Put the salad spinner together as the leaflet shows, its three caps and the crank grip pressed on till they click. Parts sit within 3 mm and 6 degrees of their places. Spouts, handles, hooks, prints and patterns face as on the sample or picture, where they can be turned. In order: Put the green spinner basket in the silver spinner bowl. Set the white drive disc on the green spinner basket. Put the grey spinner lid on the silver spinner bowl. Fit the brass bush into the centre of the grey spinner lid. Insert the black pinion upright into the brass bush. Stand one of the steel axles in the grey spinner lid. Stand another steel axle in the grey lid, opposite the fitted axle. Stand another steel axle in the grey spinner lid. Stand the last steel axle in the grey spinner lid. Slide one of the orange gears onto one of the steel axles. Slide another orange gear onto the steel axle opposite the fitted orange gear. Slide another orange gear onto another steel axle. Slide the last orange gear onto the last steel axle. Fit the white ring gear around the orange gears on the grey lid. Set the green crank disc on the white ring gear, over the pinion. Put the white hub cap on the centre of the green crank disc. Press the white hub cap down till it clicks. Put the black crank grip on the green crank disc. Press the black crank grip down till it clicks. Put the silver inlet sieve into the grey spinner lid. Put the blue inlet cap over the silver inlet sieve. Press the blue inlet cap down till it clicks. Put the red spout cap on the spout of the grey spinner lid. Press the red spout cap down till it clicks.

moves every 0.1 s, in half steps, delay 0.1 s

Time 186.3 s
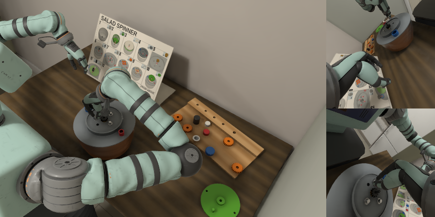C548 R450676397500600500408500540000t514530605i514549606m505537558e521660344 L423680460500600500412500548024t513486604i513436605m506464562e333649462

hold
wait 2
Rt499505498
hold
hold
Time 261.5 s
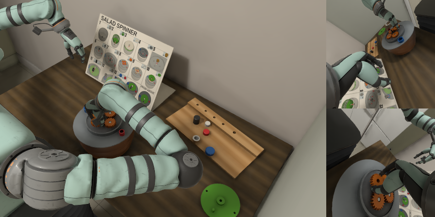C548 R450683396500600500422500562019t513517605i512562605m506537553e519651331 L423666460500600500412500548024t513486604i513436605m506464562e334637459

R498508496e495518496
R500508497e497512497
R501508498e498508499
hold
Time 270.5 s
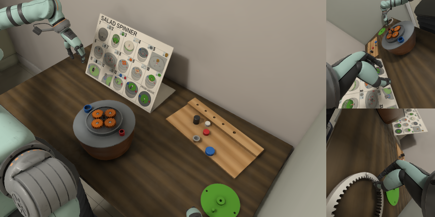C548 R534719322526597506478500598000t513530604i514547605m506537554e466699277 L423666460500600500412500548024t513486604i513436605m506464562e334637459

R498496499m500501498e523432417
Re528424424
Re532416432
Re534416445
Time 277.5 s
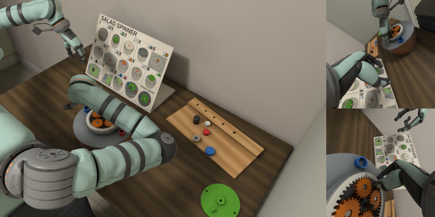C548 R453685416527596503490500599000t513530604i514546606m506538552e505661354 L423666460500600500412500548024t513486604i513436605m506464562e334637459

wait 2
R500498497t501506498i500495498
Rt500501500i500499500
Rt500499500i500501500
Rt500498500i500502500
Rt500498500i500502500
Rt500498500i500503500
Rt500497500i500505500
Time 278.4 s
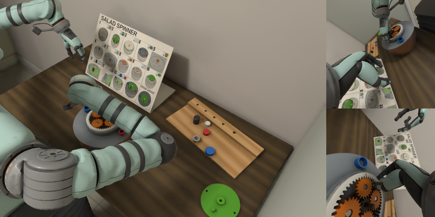C548 R453685416527596503490500599003t513527605i514548606m506538552e505661354 L423666460500600500412500548024t513486604i513436605m506464562e334637459

Rt501498500i500505500
Rt501500500i500503500
Rt500501500i499502500m500499504
Ri499500500m500499505
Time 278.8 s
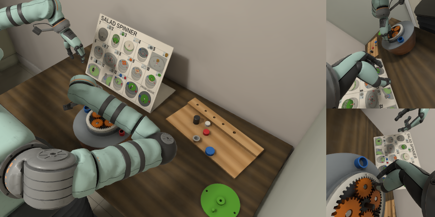C548 R453685416527596503490500599008t513525605i514553606m506538552e505662354 L423666460500600500412500548024t513486604i513436605m506464562e334637459

Rm500500505
Rm500498504
Rm500498504
hold
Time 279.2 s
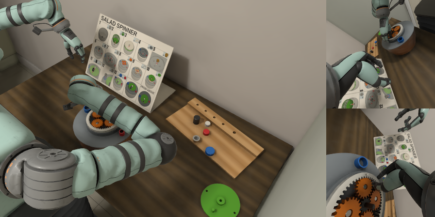C548 R453685416527596503490500599007t513526605i513553606m506537558e505662354 L423666460500600500412500548024t513486604i513436605m506464562e334637459

R500488497
R500470497m499501501
R500460497
R500456497m500501501
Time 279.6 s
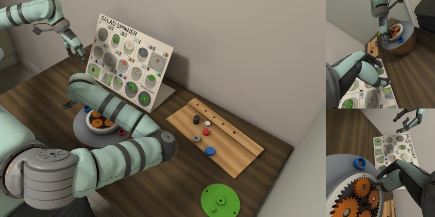C548 R453683416527596503490500599006t513526605i513553606m506535561e505659355 L423666460500600500412500548024t513486604i513436605m506464562e334637459

R500466497m500501501e502482510
R500482497e499496504
hold
hold
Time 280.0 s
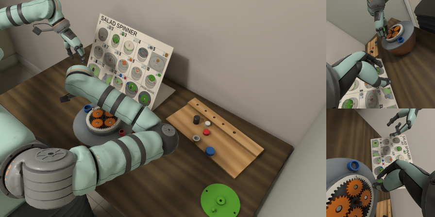C548 R453676416527596503490500599006t513526605i513553606m505536562e506655357 L423666460500600500412500548024t513486604i513436605m506464562e334637459

hold
Rt500499500i500501500
Rt500492501i499510501
Rt500479502i499523501
Rt500470500i500531499
Rt500472497i501525497
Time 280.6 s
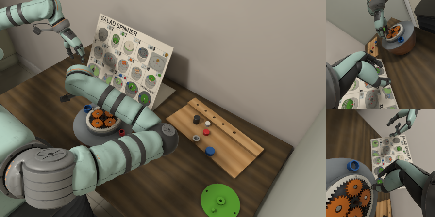C548 R453676416527596503490500599014t513521605i513559607m505537562e506655357 L423666460500600500412500548024t513486604i513436605m506464562e334637459

Ri501514497
hold
hold
hold
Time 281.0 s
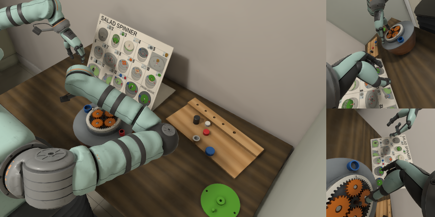C548 R453676416527596503490500599059t513491604i513588604m505537562e506655357 L423666460500600500412500548024t513486604i513436605m506464562e334637459

R537494482t500508500i500495501
R571490466500502500500t500512496i499490497
R589488458t500515490i500488494
R597486454500502500500t500513487i500488487e542504405
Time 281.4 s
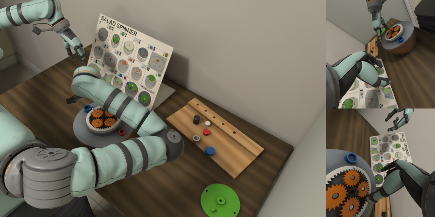C548 R458675414527596503490500600054t513494604i513585605m505537562e511655349 L423666460500600499412500548024t513486604i513436605m506464562e334637459

R597486454500504500500t500511490i500489489e535504401
R596486456t500505495i501491493e528496400
R597486457498504499500t500503498i500497498e521492399
R597488457t500502500e514490404
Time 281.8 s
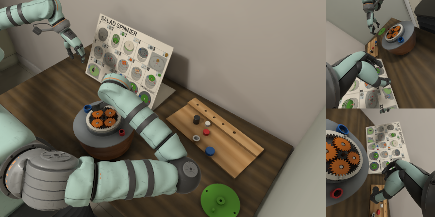C548 R480673404527596503492499600028t513511591i513568592m505537562e519655327 L423666460500600500412500548024t513486604i513436605m506464562e334637459

R596488456500504500500t500505499i500496499e507488409
R596488456t500501500i500498500e501486416
R597486457t500503499i500495499e496486425
R596486456500504497500t500499500i500501500e492488433
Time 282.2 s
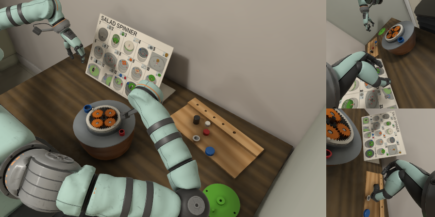C548 R501671395526596502494500600023t513515590i513564591m505537562e521652305 L423666460500600500412500548024t513486604i513436605m506464562e334637459

R596486456e491488443
R596486456500504500500e491488452
R595488457e491492461
R595488457498504499500e494490474
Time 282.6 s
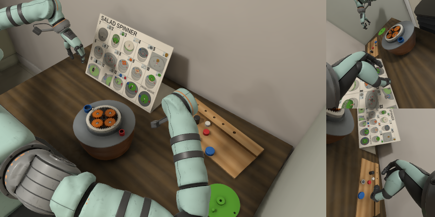C548 R526668384526597502497499600023t513515590i513564591m505537562e519649291 L423666460500600500412500548024t513486604i513436605m506464562e334637459

R595488457e496494483
R594490455e496500489
R590500451500504497500
R584516445
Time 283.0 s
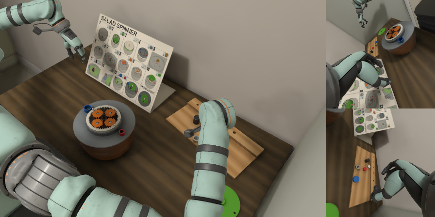C548 R548666375526597501498500600023t513514590i513564591m505537562e517647286 L423666460500600500412500548024t513486604i513436605m506464562e334637459

R562540440500504500500
R541564437500504500500
R515580442498504499500e471550467
R493588447498504499500e463556466
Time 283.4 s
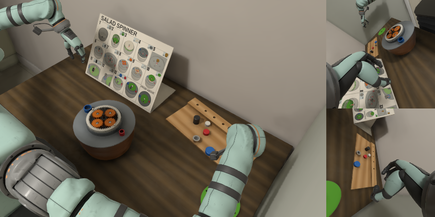C548 R562673364526597501501499600023t513514590i513564591m505537562e514652280 L423666460500600500412500548024t513486604i513436605m506464562e334637459

R483590449498504499500
R481590452
R478590452499502502500
R478588455499504502500
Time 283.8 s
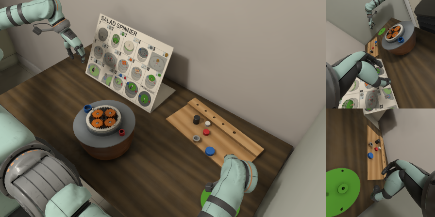C548 R561693352526596500503499600023t513514590i513564591m505537562e505664272 L423666460500600500412500548024t513486604i513436605m506464562e334637459

R486578467
R491562479e473540501
R495534490e485526505
Re497506503
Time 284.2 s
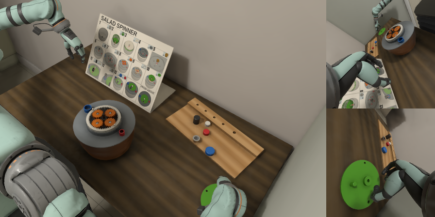C548 R558713343526597499505500600023t513514590i513564591m505537562e496673269 L423666460500600500412500548024t513486604i513436605m506464562e334637459

R497496500
hold
hold
hold
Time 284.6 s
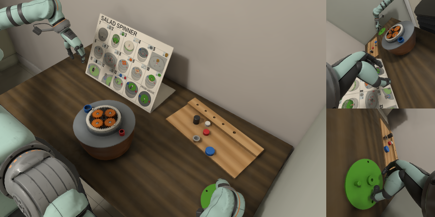C548 R557715342526597499505500600023t513514590i513564591m505537562e496674269 L423666460500600500412500548024t513486604i513436605m506464562e334637459

hold
R499494502
hold
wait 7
R497516500
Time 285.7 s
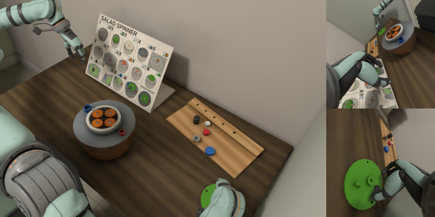C548 R557714343526597499505500600023t513514590i513564591m505537562e496674269 L423666460500600500412500548024t513486604i513436605m506464562e334637459

R497534500
R498532499
R497524497
R497512497
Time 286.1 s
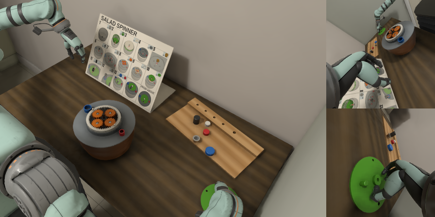C548 R557721343525597499505500600023t513514590i513564591m505537562e495677270 L423666460500600500412500548024t513486604i513436605m506464562e334637459

R498502499
Ri500500501
Rt500502501i500498501
Rt501504501i501496501
R498500499t501504500i501495500
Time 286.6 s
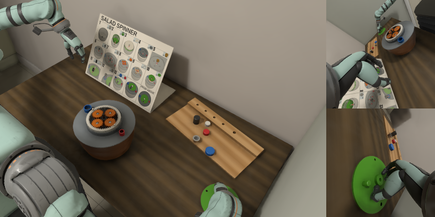C548 R557722343526597499505500600022t513515591i513564591m505537562e494677271 L423666460500600500412500548024t513486604i513436605m506464562e334637459

Ri501495500
Ri500495500
Rt500503500i500496501
Ri500496501
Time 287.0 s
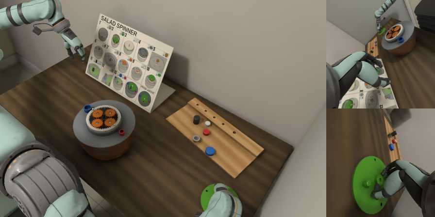C548 R557722343526597499505500600017t514518590i514558591m505537562e494677271 L423666460500600500412500548024t513486604i513436605m506464562e334637459

Rt500498500i501496501
Rt500500499i500499500
Rt500503499i500498499m500500499
Rt500507498i500496498m500500497
Ri501495498
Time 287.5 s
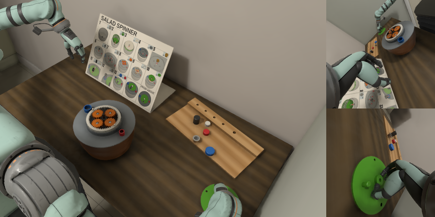C548 R557722343526597499505500600014t514519590i514556591m505537561e494677271 L423666460500600500412500548024t513486604i513436605m506464562e334637459

Rt501506498i501494498m500500497
Rm500500497
hold
Rt500505499m500500497
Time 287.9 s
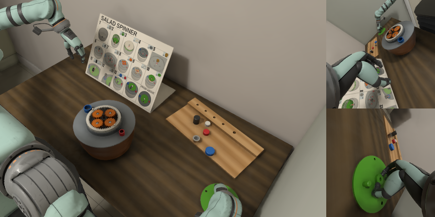C548 R557722343526597499505500600012t514521590i515555591m505537557e494677271 L423666460500600500412500548024t513486604i513436605m506464562e334637459

hold
R497494500
R492474503501498498500t501504498m500500498
R482450511i501495498
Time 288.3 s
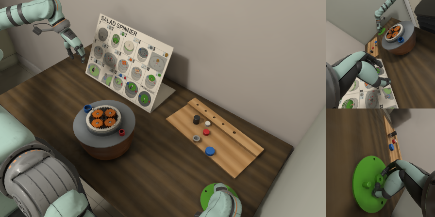C548 R557721343526597499505500600012t514521591i515555591m505537555e494677270 L423666460500600500412500548024t513486604i513436605m506464562e334637459

R457442529t500502499i500497500m500501498
R433442548t499501499m500501500e507488495
R421446556i501496499m500500501e509492505
R421448559t500502499i501495498e515492510
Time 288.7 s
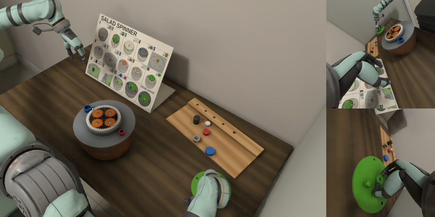C548 R546710351527596499504500600013t514521591i514556592m505538553e495673268 L423666460500600500412500548024t513486604i513436605m506464562e334637459

R421448559500498503500e521490518
R421448556t501503499i501495498m500500499e528490526
R421448556502498501500e531490535
R419448557t500503498m500501499e536490544
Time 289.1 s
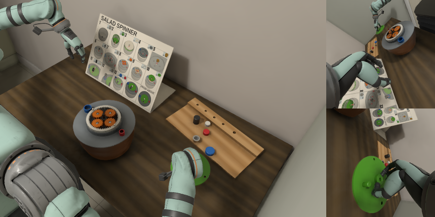C548 R529699364526597499504500600012t514521591i515556592m505537554e499671271 L423666460500600500412500548024t513486604i513436605m506464562e334637459

R421448559e540488555
R421448559e542486568
R422448557500498500500e543484579
R421448556e539484589
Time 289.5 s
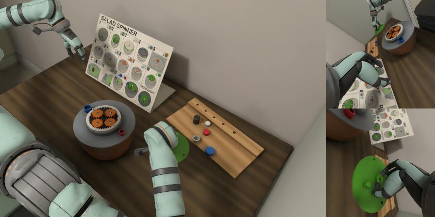C548 R512688377526596499503500600013t514522591i515556592m505538553e508669283 L423666460500600500412500548024t513486604i513436605m506464562e334637459

R421448556502498501500e536482599
R419448557e532476610
R422448557500498503500e526470617
R422446557e516464622
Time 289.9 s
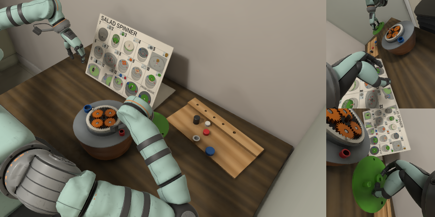C548 R497679388527596500503500600013t514522591i515556592m505538553e516664304 L423666460500600500412500548024t513486604i513436605m506464562e334637459

R421448556e505458623
R418450553e495452620
R411458548502498501500e486450615
R408470540e475456605
